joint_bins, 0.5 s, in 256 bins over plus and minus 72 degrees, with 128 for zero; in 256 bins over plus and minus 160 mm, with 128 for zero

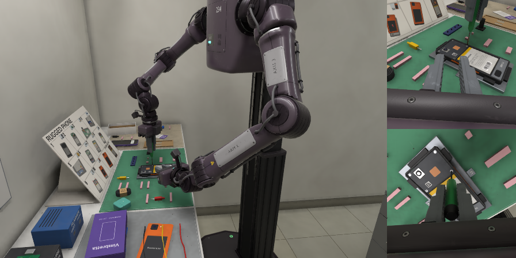R joints 41 42 -77 98 -71 -37 2, 361 -164 103, 0 0 -100, -73 -68 0, 14. L joints 7 36 -62 76 -12 34 -166, 354 6 90, 31 -93 -21, -95 -31 0, 20. Torso joints 935. Base. Camera 504 862 562, -30 -89 -34, -95 32 0

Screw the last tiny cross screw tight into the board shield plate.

116 125 146 126 122 121 224 0 128 128 128 128 128 128 128 46 128 128 128 128
